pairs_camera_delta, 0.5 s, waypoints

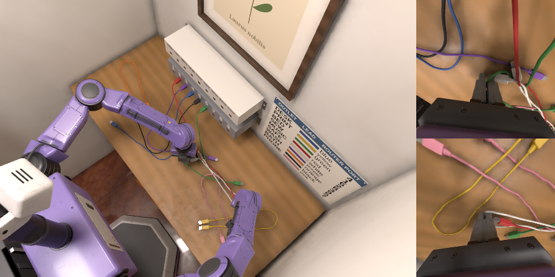R 137 272 1180, 4 31 95, -87 -45 18, 4. L -96 89 1263, -1 48 88, 99 11 -5, 8. Base. Camera 1220, 1 -40 -91

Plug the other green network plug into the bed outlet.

R: position x=+6 y=+3 z=-10 rotation rx=-0.4 ry=-5.4 rz=-12.0 grip=-4 | L: position x=-3 y=-2 z=+10 rotation rx=-0.2 ry=-0.9 rz=+0.5 grip=+13 | base forward=+0 left=+0 turn_left=+0.0
